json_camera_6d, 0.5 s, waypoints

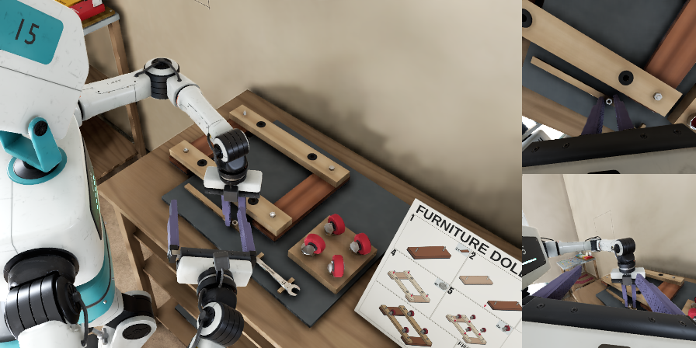R -106 75 1059, -15 -67 73, 94 12 31, 128. L -66 116 1326, -1 69 72, 99 9 -8, 22. Base. Camera 1076, 1 -69 -73
{"right": {"position": [-0.106, 0.075, 1.059], "rotation": [0.289, -0.734, -0.614, 0.945, 0.117, 0.306], "gripper": 0.128}, "left": {"position": [-0.066, 0.116, 1.326], "rotation": [0.119, -0.718, 0.686, 0.993, 0.092, -0.076], "gripper": 0.022}, "base": [0.000, 0.000, 0.000]}

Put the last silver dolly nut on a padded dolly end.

{"right": {"position": [-0.106, 0.075, 1.059], "rotation": [0.290, -0.734, -0.614, 0.945, 0.117, 0.306], "gripper": 0.128}, "left": {"position": [-0.066, 0.116, 1.326], "rotation": [0.120, -0.718, 0.686, 0.993, 0.092, -0.077], "gripper": 0.010}, "base": [0.000, 0.000, 0.000]}
